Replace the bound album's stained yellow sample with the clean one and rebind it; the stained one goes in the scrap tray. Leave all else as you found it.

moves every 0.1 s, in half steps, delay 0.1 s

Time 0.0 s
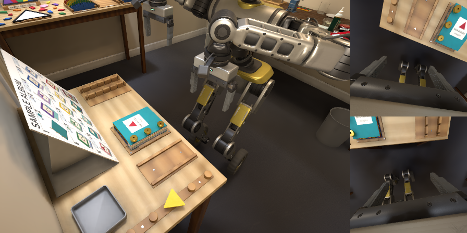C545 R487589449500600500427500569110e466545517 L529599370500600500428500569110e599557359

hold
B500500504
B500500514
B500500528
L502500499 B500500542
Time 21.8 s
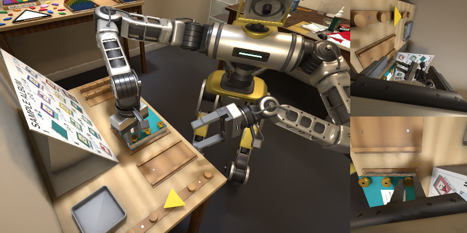C545 R470635359500600500455500411024e447565426 L518612343409529471476405481110e636610338

R500500500500378500500
R500500500500378500500e500500500
R500500500500378500500
R500500500500378500500
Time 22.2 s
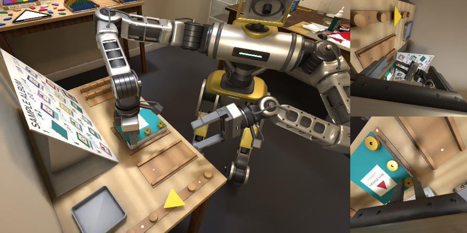C545 R470635359500600500552500414024e447566426 L518612343409529471476405481110e636610338

R500500500500378500500
R500500500500378500500e500500500
R500500500500378500500
R500500500500378500500
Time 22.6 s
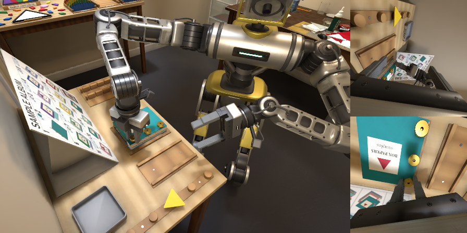C545 R470635359500600500597500476024e446567426 L518612343409529471476405481110e636610338

R500500500500378500500
R500500500500378500500e500500500
R500500500500378500500
R500500500500378500500
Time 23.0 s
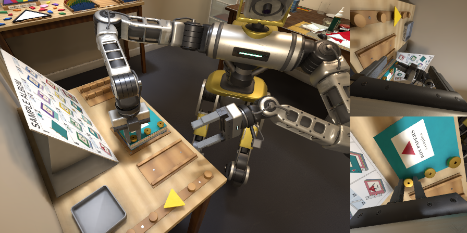C545 R470635359500600500580500560024e446568426 L518612343409529471476405481110e636610338

R500500500500378500500
R500500500500378500500e500502500
R500500500500378500500
R500500500500378500500
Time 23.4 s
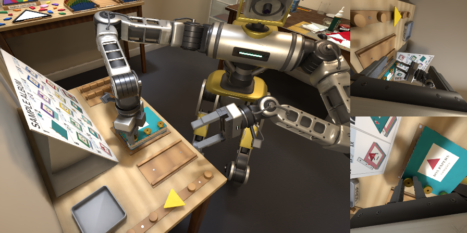C545 R470635359500600500503500600024e446569426 L518612343409529471476405481110e636610338

R500500500500378500500e500500500
R500500500500378500500
R500500500500376500500
R500500500500376500500e500500500
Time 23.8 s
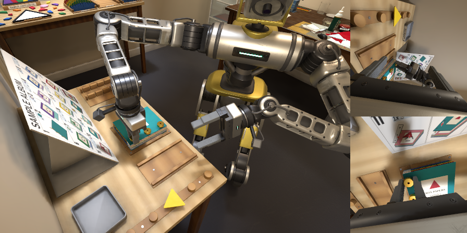C545 R470635359500600500424500564024e446570426 L518612343409529471476405481110e636610338

R500500500500378500500
R500500500500386500510
R500500500500428500507
R500500500500474500500
